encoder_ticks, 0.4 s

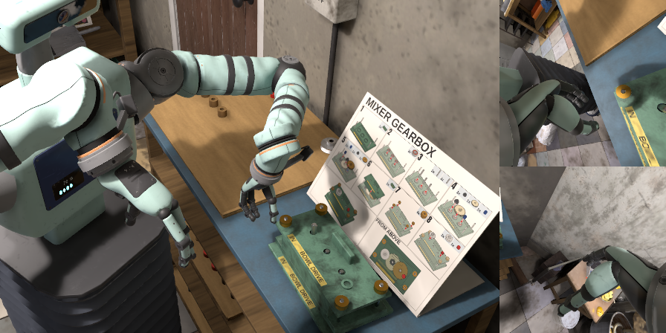R joints 126 70 -77 110 -118 107 -145, 432 -136 1312, 0 0 -100, 100 0 0, 81, tips 13 -10 103, 18 89 104, 3 90 105. L joints 48 68 -42 128 138 -121 -76, 336 231 986, 38 -14 -91, 92 -2 39, 39, tips 13 -14 104, 20 -65 105, 5 -65 105. Torso joints 294. Base. Camera 817 -455 1848, -46 60 -65, 80 60 0
3484,2841,1176,3298,706,3268,394,81,13,-10,103,18,89,104,3,90,105,2593,2823,1569,3506,3618,667,1183,39,13,-14,104,20,-65,105,5,-65,105,294,0,0,2048

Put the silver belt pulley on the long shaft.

3485,2841,1176,3298,706,3269,393,81,13,-10,103,18,89,104,3,90,105,2267,2762,1953,3493,3545,761,1492,39,13,-14,104,20,-65,105,5,-65,105,294,0,0,2048
